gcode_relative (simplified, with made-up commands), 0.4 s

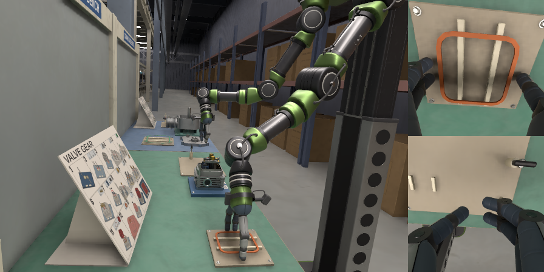R 553 -304 142, -1 0 -100, 17 -98 0, 18, tips 0 -18 145, 12 17 146, -12 17 146. L 558 451 27, 0 0 -100, 0 100 0, 112, tips 0 65 146, 12 -64 147, -12 -64 146. Base. Camera 756 1094 437, -14 -97 -19, -99 13 6

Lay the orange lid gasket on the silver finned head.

T1 G91 G1 X0.0 Y0.0 Z0.0 A0.0 B0.0 C0.0 S18.1
T2 G91 G1 X0.0 Y0.0 Z0.0 A0.0 B0.0 C0.0 S98.9
T2 M100 (thumb) 0.0 -7.3 0.1
T2 M100 (index) 0.0 7.1 0.1
T2 M100 (middle) 0.0 8.8 -0.3
